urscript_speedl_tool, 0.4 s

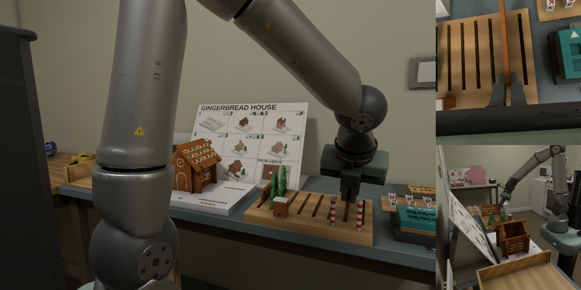R 271 219 562, 19 85 49, 88 8 -48, 6. Base. Camera 299, -1 18 98, 100 4 0

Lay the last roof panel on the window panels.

speedl(in_tool([0.054, -0.032, -0.068, 0.03, 0.01, 0.01]), a=5)
rq_move(246)
set_base([0.000, 0.000, 0.000])
